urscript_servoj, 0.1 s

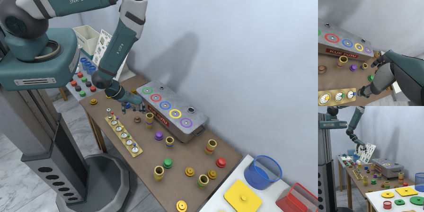R joints 6 66 145 -67 0, 350 -16 267, 0 0 -100, 99 -11 0, 52, tips 15 1 124, 15 92 125, 6 43 75. Torso joints 971. Camera 330 -589 900, 17 68 -72, 98 -18 6
servoj([0.1085, 1.1464, 2.5270, -1.1778, 0.0001])
rq_move(117)
set_thumb([0.015, 0.001, 0.124])
set_index([0.015, 0.092, 0.125])
set_middle([0.006, 0.043, 0.075])
set_torso([0.971])

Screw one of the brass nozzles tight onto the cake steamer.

servoj([0.2495, 1.1276, 2.4563, -1.0897, 0.0004])
rq_move(146)
set_thumb([0.015, 0.013, 0.124])
set_index([0.016, 0.079, 0.125])
set_middle([0.006, 0.043, 0.073])
